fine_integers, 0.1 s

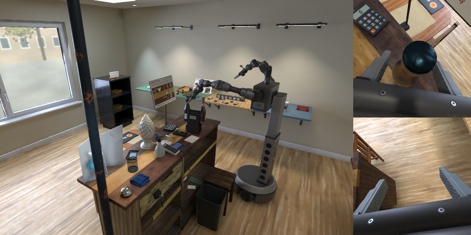R 524 -249 452, 71 11 -69, 15 -99 0, 96. L 774 503 248, 46 51 -73, 74 -67 0, 76. Base. Camera -630 2368 1001, 60 -71 -38, -77 -64 0
52433,-24884,45248,-28296,-2126,-12012,9604,77362,50305,24793,-24379,-10836,-9721,7632,0,0,0

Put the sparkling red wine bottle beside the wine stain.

52378,-24884,45282,-28293,-2126,-12017,9604,77455,50503,24560,-24372,-10825,-9759,7632,0,0,-1
